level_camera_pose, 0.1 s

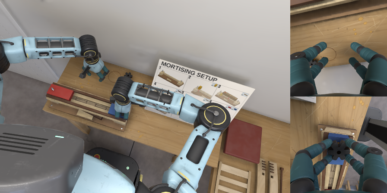R -30 829 252, -2 100 -5, -14 -5 -99, 23, tips 18 -19 130, 19 20 131, -19 20 131, -19 -20 130. L -166 841 438, 0 100 0, -88 -1 47, 46, tips 19 31 131, 19 -31 131, -19 -31 131, -19 31 131. Base. Camera 1757, 8 93 36, 100 -8 0
R492707313498600495486495401023t500500500i500500500m500500500r500500500 L458710360500600500412499547046t500500500i500500500m500500500r500500500 B500500500

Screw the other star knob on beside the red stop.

R493707313498600495486494401008t500514495i501477490m501477490r501522491 L477716365501600505412499547046
